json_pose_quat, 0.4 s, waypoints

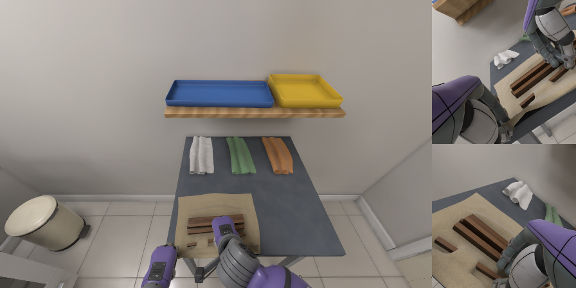R 303 -12 26, 3 1 -100, 99 17 3, 14, tips 15 32 125, 21 61 125, 4 61 125, -12 62 122. L 246 129 19, 27 0 -96, -96 0 -27, 0, tips 16 -44 122, 20 -57 125, 4 -55 124, -13 -52 122. Base. Head 0 45. Camera 131 0 632, 71 0 -70, 0 -100 0
{"right": {"position": [0.303, -0.012, 0.026], "rotation": [0.009, 0.646, 0.763, 0.012], "gripper": 0.014, "thumb": [0.015, 0.032, 0.125], "index": [0.021, 0.061, 0.125], "middle": [0.004, 0.061, 0.125], "ring": [-0.012, 0.062, 0.122]}, "left": {"position": [0.246, 0.129, 0.019], "rotation": [0.098, -0.700, 0.700, -0.097], "gripper": 0.000, "thumb": [0.016, -0.044, 0.122], "index": [0.020, -0.057, 0.125], "middle": [0.004, -0.055, 0.124], "ring": [-0.013, -0.052, 0.122]}, "base": [0.000, 0.000, 0.000], "head": [-0.001, 0.780]}

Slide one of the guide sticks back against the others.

{"right": {"position": [0.301, -0.011, 0.021], "rotation": [0.010, 0.646, 0.763, 0.016], "index": [0.021, 0.062, 0.125]}, "left": {"thumb": [0.017, -0.052, 0.119], "index": [0.021, -0.050, 0.123], "middle": [0.004, -0.054, 0.123]}}
